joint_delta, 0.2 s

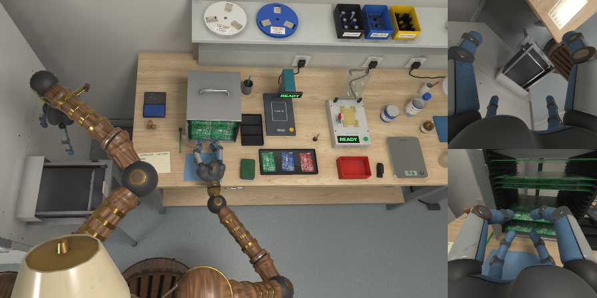R joints -85 -44 57 116 132 28 40, 719 -273 101, 99 14 -7, 5 -70 -71, 54, tips 0 -37 179, 37 0 179, 0 37 179, -36 0 179. L joints -47 96 81 97 -97 -98 39, 705 234 337, 0 0 -100, 0 -100 0, 195, tips 0 110 179, 110 0 179, 0 -110 179, -110 0 179. Torso joints 428. Camera 101 -229 1574, 38 -8 -92, -3 -100 7

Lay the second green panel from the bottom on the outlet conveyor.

R495518503488513558478500t500500500i500499500m500500499r500500500
